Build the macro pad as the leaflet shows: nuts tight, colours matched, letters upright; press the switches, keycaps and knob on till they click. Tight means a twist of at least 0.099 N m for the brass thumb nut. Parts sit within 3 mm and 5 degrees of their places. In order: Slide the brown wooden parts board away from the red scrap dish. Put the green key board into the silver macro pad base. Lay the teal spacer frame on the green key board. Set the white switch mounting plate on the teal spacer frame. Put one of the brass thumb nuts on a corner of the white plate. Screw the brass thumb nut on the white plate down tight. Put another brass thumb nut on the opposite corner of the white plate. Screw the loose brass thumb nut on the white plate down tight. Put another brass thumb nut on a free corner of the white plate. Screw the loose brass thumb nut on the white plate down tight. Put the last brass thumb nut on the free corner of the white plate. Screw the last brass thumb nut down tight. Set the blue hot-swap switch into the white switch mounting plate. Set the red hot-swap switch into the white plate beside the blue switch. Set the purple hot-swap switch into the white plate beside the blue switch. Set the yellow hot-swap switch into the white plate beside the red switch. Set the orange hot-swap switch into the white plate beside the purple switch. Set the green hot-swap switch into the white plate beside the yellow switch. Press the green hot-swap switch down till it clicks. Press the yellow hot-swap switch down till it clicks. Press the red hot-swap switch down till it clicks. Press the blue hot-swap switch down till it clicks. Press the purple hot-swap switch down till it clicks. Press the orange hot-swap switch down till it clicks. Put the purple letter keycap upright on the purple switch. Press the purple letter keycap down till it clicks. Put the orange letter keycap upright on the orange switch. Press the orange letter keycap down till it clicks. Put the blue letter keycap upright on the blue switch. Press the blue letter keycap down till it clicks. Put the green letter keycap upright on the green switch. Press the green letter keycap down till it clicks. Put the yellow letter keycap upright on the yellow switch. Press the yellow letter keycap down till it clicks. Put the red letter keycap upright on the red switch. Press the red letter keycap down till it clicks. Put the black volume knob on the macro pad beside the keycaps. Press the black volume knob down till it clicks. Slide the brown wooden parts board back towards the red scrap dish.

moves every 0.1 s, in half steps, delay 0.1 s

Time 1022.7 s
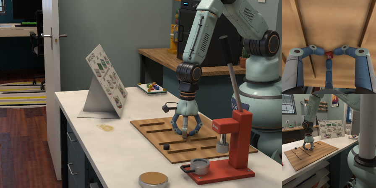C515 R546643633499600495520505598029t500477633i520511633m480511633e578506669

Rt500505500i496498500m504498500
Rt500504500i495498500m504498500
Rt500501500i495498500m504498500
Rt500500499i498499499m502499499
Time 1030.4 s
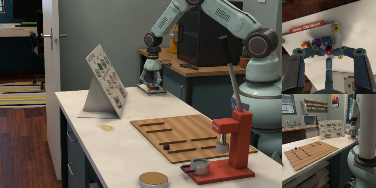C515 R519635797500600500458500409019t500483633i515509633m485509633e568512757

Ri496497500m504497500
Rt500504500i495498500m504497500
Rt500504497i494497496m506497496
Rt500501499i499500499m501500499
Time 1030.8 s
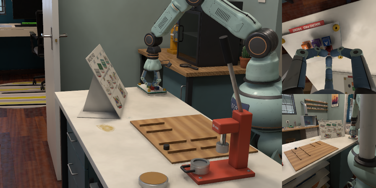C515 R519635797500600500458500409008t500488633i511506633m489506633e568512757

Rt500504497i494497496m506497496
R500506500t500499501i502501502m499501502
R500510500500502500500t500502499i497498499m503498499
R500508500500512500500t500499502i502501502m499501502
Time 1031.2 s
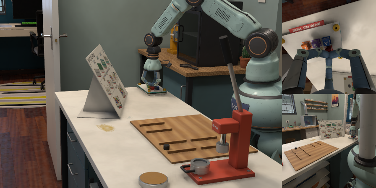C515 R519635797500600500458500409001t500491631i507504631m493504631e568513757

R500502500500522500500
R500500500500516500500
R500502500t500499501m498501501
R500504500500502500500
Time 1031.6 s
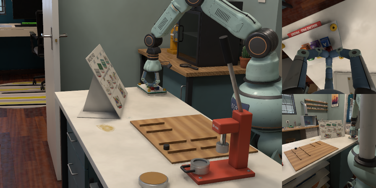C515 R519636797500600500449500414002t500491632i508505632m492504632e568513757

R500508500t500498501m498501501
R500514500
R500518500t500498502
R500518500m498501502
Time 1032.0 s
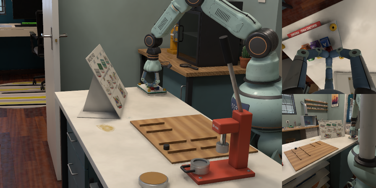C515 R519636797500600500448500414003t500491631i508505631m492505631e568513757

Rt500499501i499500500m501500500
Rt500502499i496498498m504498498
Rt500504498i494496496m506496496
R501512498t500506498i492495495m508495495
R501492498t500505498m508495495
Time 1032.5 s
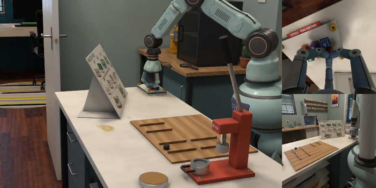C515 R519637797500600500448500414001t500492630i508504630m493504630e568514757

R502474497
R501468479500498500500t500499499i498500498m502499498
R502478456t500490502i508505501m492504501
R502490427500496500500t500484503i514509503m486508503
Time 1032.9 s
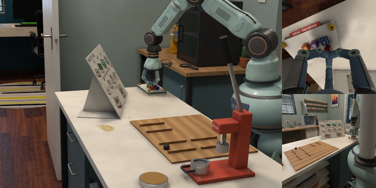C515 R520632795500600500449500414000t500492630i506503630m494504630e569510755

R501496403500494500500t500485503i514508503m486508503
R503498388500494500500t500491501
R504498379498494499500
R505498375498492499500
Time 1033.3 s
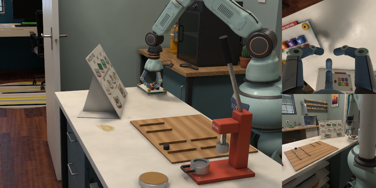C515 R520631776500600501452501412030t500476633i520511632m481511633e569503744

R505498375498490499500
R504498379500490500500
R504500379497490501500
R503500373497490501500
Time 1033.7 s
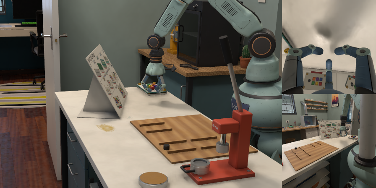C515 R521631749500600501458501409033t500475633i521512632m479512633e570498730

R504498376498490499500
R504498376498490499500
R504500376498488499500
R504500376500488500500
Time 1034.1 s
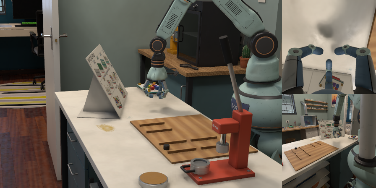C515 R522630721500600501465501406033t500475633i521512632m479512633e571496716

R504498376500488500500
R502498375497488501500
R502500375497488501500
R503500378498488499500
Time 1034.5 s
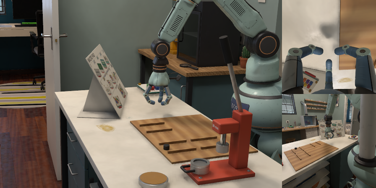C515 R522630694500600501473501404033t500475633i521512632m479512633e572496702

R505498375498488499500
R505500375498490499500
R503500373497490501500
R501500377497490501500
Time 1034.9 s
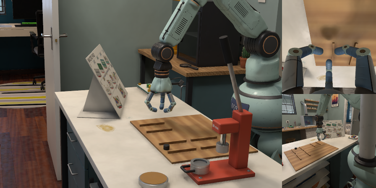C515 R523630667501600501482501402033t500475633i521512632m479512633e573499689

R502498375499490502500
R504500376500490500500
R504500376498490499500
R503500373497490501500
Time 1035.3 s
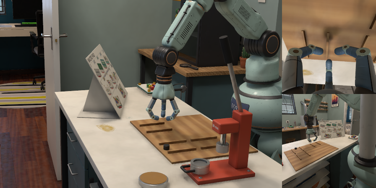C515 R524630640500600501489501401033t500475633i521512632m479512633e574505676

R503498373497492501500
R503500388500494500500
R501504398499494502500
R501516417
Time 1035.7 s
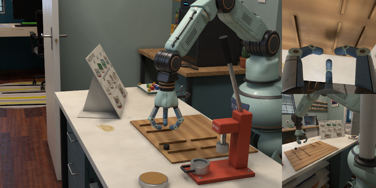C515 R525629613500600501495501400033t500475633i521512632m479512633e575516663

R500528441497496501500
R501532469
R500530488
R499518497
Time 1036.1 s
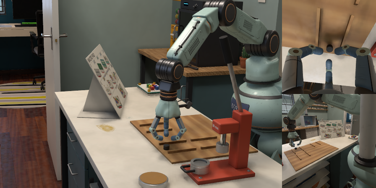C515 R525634600500600500498500400033t500475633i521512632m479512633e575527655

R500506500
R499500502500500500500
R500500500
hold
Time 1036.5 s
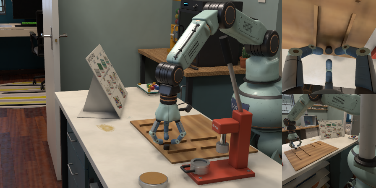C515 R525637599500600500498500400033t500475633i521512632m479512633e575528655

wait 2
R502502501t500503499i498499499m503499499
R502504501i497499499m504498498
R502510501t500502499i498500499m502499499
R502514501t500500501i500500501m499500500
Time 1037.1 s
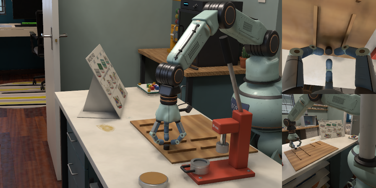C515 R526637599500600500498500400028t500477632i520511632m481511632e575528655

R500518500t500499501
R500520500
R500516500
R500510500
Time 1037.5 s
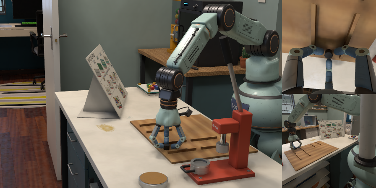C515 R526641600500600500498500400030t500477633i520511633m480511632e574530654

hold
R500502500
Rt500506500i495498500m504498501
hold
Ri495497500m504498500
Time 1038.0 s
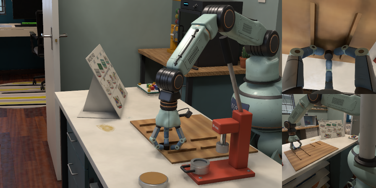C515 R526642600500600500498500400026t500479633i518511633m481511633e574531654

Rt500504500i495497500m505497500
Rt500504500i495497500m505497500
Rt500500499i499499499m501499499
Rt500501498i497498497m503498497
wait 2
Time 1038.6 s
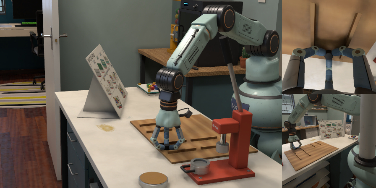C515 R526642600500600500498500400019t500482633i514508633m484509633e574531654

Rt500501499i498499499
hold
hold
R500494500
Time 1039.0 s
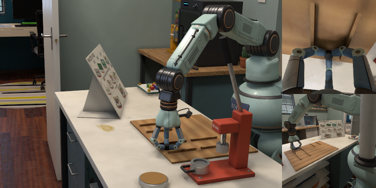C515 R526642600500600500498500400019t500482632i514508632m485509633e574531654

R499486502
R500468504
R499454513
R497452546500498500500
